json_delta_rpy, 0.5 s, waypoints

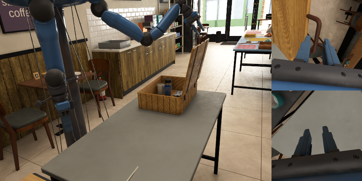R 316 -396 1011, 13 -5 -99, -85 50 -14, 29. L 657 496 1316, 57 0 -82, 82 0 57, 30. Base. Camera 998 -923 1451, -49 80 -34, 86 50 -7

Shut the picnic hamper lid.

{"right": {"position": {"x": 0.2, "y": 0.1, "z": 0.0}}, "left": {"position": {"x": 23.3, "y": -0.1, "z": -33.7}}, "base": {"forward": 0.0, "left": 0.1, "turn_left": 0.0}}
